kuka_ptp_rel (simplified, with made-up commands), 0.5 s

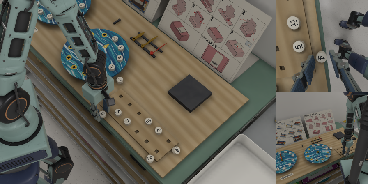R joints -31 25 -22 145 36 15 36, 303 47 44, -1 -1 -100, -87 -49 1, 38. Torso joints 428. Base. Camera 187 -651 1192, 20 53 -83, 94 -35 0

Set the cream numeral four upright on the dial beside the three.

PTP_REL {A1 0.50, A2 0.21, A3 0.31, A4 -0.15, A5 0.28, A6 0.30, A7 -0.46}
GRIP(0.2)
